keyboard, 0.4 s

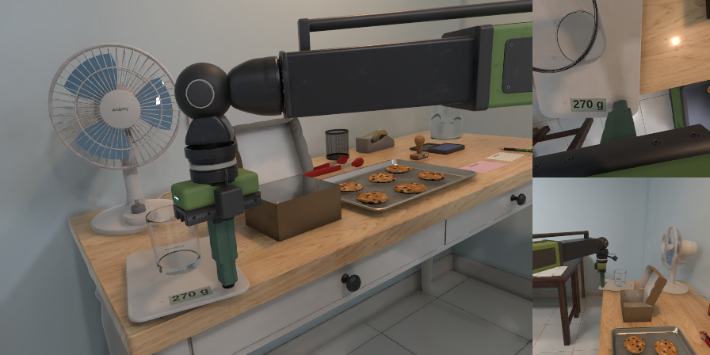R -80 271 496, 0 100 0, 83 0 55, 0. Camera 308, -2 26 97, 100 9 0

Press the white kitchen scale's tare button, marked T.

> a1 r40
